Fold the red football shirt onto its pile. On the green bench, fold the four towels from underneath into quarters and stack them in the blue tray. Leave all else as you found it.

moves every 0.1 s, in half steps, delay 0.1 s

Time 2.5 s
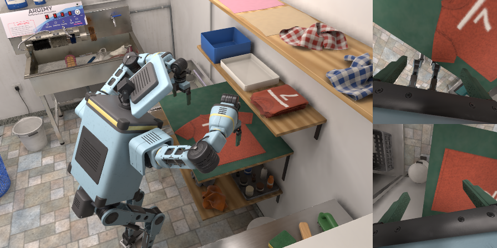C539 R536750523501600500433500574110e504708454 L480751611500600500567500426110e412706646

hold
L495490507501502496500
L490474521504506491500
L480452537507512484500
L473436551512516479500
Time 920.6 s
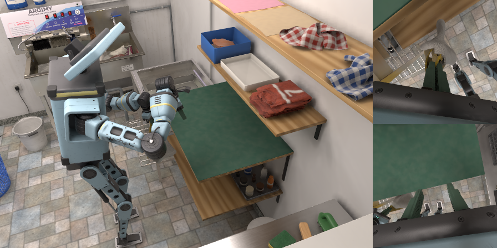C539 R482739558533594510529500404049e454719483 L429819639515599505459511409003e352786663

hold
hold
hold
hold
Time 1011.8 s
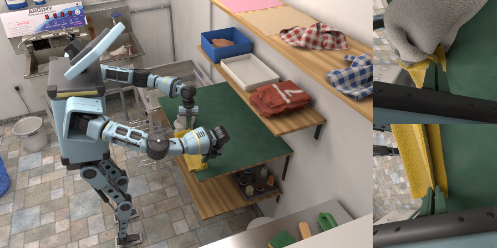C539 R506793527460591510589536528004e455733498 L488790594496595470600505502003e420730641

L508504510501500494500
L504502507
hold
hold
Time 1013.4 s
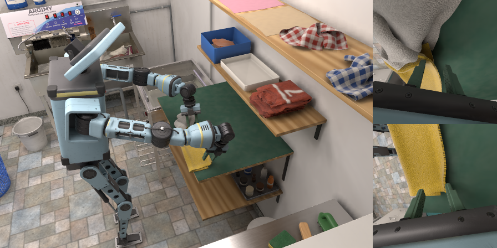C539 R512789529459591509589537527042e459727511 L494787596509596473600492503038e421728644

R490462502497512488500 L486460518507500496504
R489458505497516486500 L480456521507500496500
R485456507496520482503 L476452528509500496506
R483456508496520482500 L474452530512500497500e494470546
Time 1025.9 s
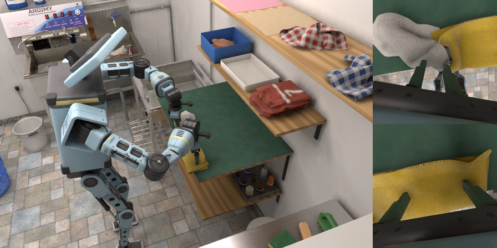C539 R493799542501600500529500404110e454744476 L474783596506599513484513402035e423717648

L498512490491534506500
L498514490491534506497
L497512488491534506500
L499512488491532506500
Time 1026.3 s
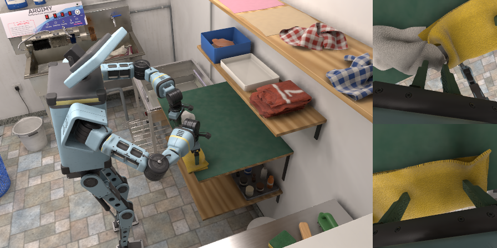C539 R493799542501600500529500404110e454744476 L473786594503600505459506409028e422720649

L498510492493528506500
L499508494497520503500
L499502496498510500500
L500500498500504500497
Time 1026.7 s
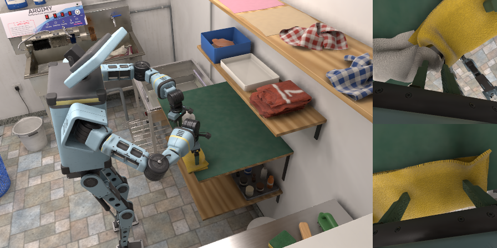C539 R493799542500600500529500404110e454744476 L473788592500600500443500418028e422722649

L500500500500500500500
hold
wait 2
L497506497
L496512493
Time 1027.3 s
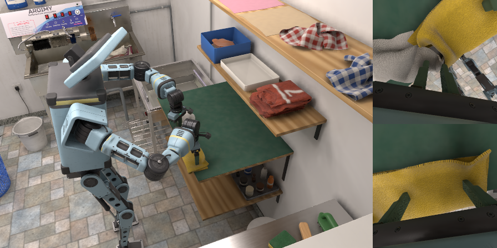C539 R493799542501600500529500404110e454744476 L473788592500600500443500418025e422722649

L497520495e503504495
L498524498
L500524500
L500520500
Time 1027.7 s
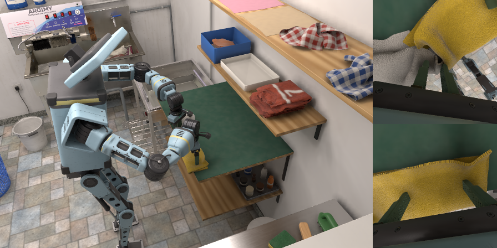C539 R493799542501600500529500404110e454745476 L472792591500600500443500418025e422723648

L500512500
L500504500
hold
L500502500500500500492
hold
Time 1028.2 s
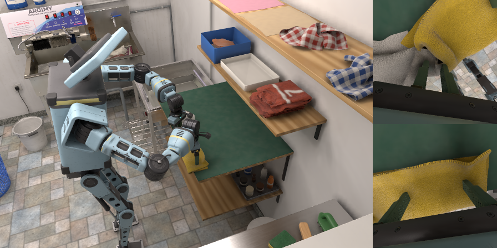C539 R493799542501600500529500404110e454745476 L472794591500600500443500418025e422725647

L500500500
hold
L500500500500500500493
hold
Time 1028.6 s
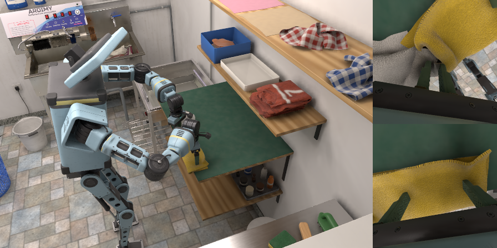C539 R493799542501600500529500404110e454745476 L472794591500600500442500418011e422725647

L500500500
hold
L500500500500500500495
L500500500500500500495
hold
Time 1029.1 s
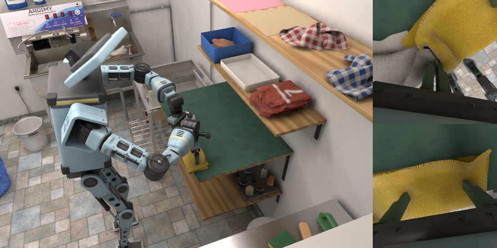C539 R493799542501600500529500404110e454745476 L472794591500600500442500418006e422725647

hold
hold
L500500500500500500490
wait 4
L499498504500502502500
L498496509500506502500
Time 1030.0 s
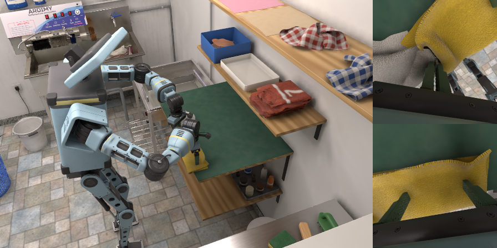C539 R493799542501600500529500404110e454745476 L472794591500600500442500418006e422725647

L497494515500510500500
L496494519498512500500
L495492522498514500500
L495492522500516500500
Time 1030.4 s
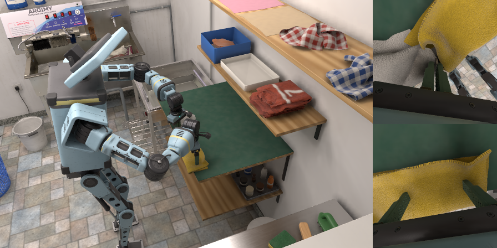C539 R493799542501600500529500404110e454745476 L472793594500600500437500423006e421724650

L496492519500518500500
L499494521500518500500
L501494522500520500500
L503494522500524500500
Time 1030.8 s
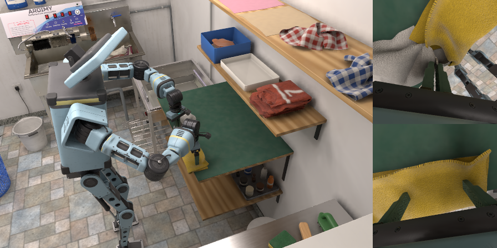C539 R493799542501600500529500404110e454745476 L471791599500600500428500431005e420723654

L505496521500524500500
L505496521500524500500
L505496521500524500500
L505494521500524500500
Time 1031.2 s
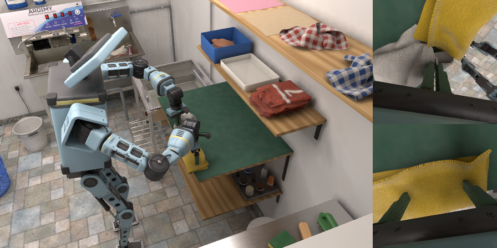C539 R493799542501600500529500404110e454745476 L472790604500600500417500444005e418722657

L507496521502524500500e497488507
L508498519502526500500
L510500516500526500500
L510502518500526500500
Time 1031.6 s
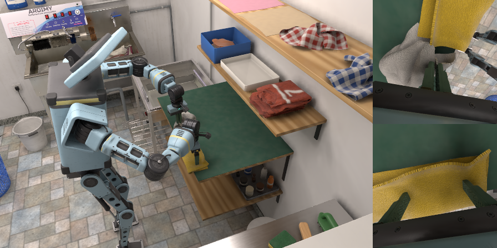C539 R493799542501600500529500404110e454744476 L473789608500600500408500460005e418720659

L510500518500526500500
L510500516500526500500
L509500512500522500500
L506500509500516500500
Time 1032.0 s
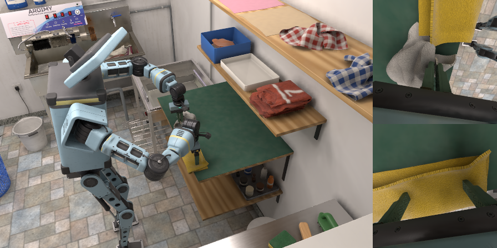C539 R493799542501600500529500404110e454744476 L476790612500600500402500478005e417721660

L503500505
hold
hold
hold
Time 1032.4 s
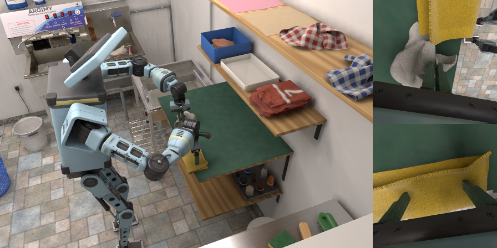C539 R493799542501600500529500404110e454744476 L476790613500600499401500484005e417721660

hold
L504502501
L509502502
L513502501
L515502503
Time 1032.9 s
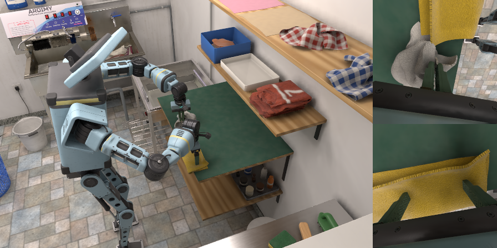C539 R493799542501600500529500404110e454744476 L478790613500600500401500484005e417721659

L517504502
L517504502
L519504502
L517504502
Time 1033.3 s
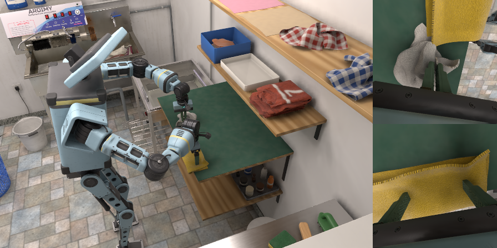C539 R493799542501600500529500404110e454744476 L481791614500600500401500484005e419721657

L515504501
L511502502
L507502503
hold
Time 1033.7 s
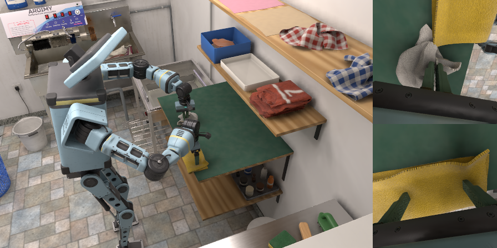C539 R493799542501600500529500404110e454744476 L484791614500600500401499484005e420722654

hold
L502500500
L502500500500500500510
R498498498 L502500500500500500509
R498494498 L500500500500502500511
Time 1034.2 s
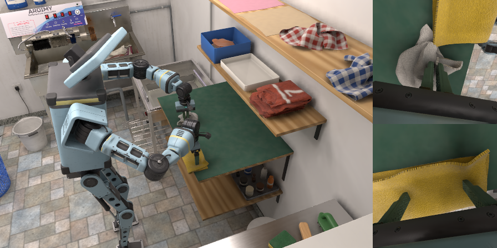C539 R493799542501600500529500404110e454744476 L484791614500600500401499484015e420722654

R497486497 L500500500
R499478496500500500497 L500500502500500498518
R503476495
R503480495502500500496
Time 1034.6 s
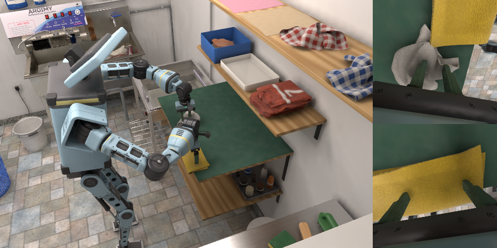C539 R492796542500600500530500404107e454743476 L484791614500600500401500485036e420722654

R504482491502500502500 L500494500
R505486485502500502494 L498480500
R505490478 L499466504
R505492478502500502494 L498460511502498500503e499472513
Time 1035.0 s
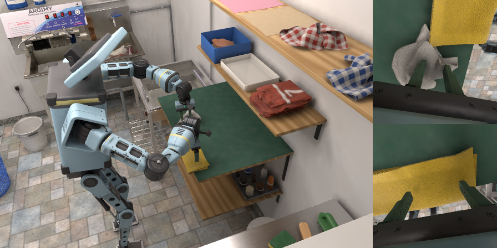C539 R493792540500600501530501404097e454742473 L484789614500600499401500484036e419721655

R505492478 L495460515502488498500e494470520
R507492476502502502494 L494464520499476496500
R505490478 L494468526499470494500
R505492478502500500494 L492474528499468494505
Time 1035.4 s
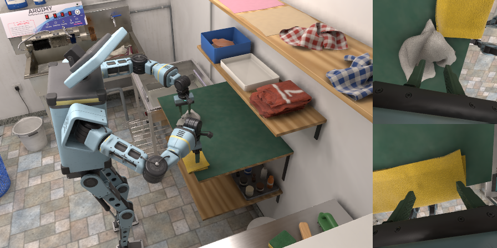C539 R495790535499600503529503404085e453740469 L483780617502600500403502475039e418715659

R507492478 L492474528501468494500
R507492478502500502494 L492474528501468494500
R507490478 L492474530499468494500
R507490478502500502494 L492476530499470494505
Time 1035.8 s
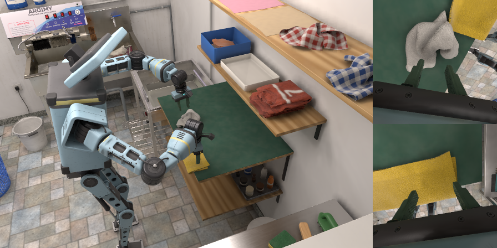C539 R496788530499600504529504404073e452739466 L482774624507600501412507453044e414713666

R505490478 L492476528501470494500
R505492476502500500497 L492474528501468494500e483480524
R504494481 L493478524499474494500
R505496485502500502500 L496484517499482496500
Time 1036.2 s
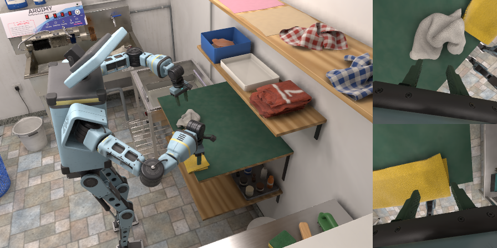C539 R497786525499600506529506404064e451737462 L480769630512599503426511434049e410710672

R503496493 L498492511500490498500
L501496504500496500500
hold
L500500500
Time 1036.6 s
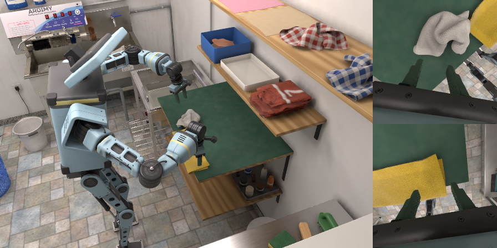C539 R498785523498600507529507405064e450737460 L479767633513599504432512427049e409708674

hold
R502506500
R502514500
R500524500
R500530502
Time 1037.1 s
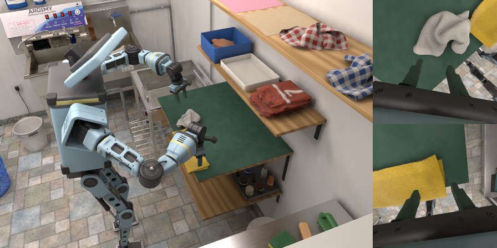C539 R498786523498600507529507405064e450737461 L479767633513599504432512427049e409708674

R502534502
R502536500
R502536500
R502534500
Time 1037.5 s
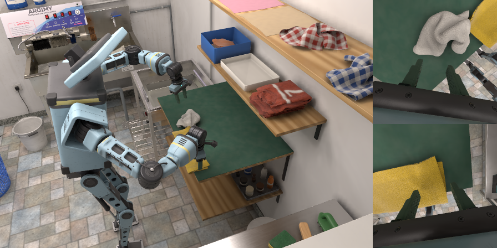C539 R498794523498600507529507405064e449740461 L479767633513599504432512427049e409708674

R500530500
R500522502
R502510502
R500504500
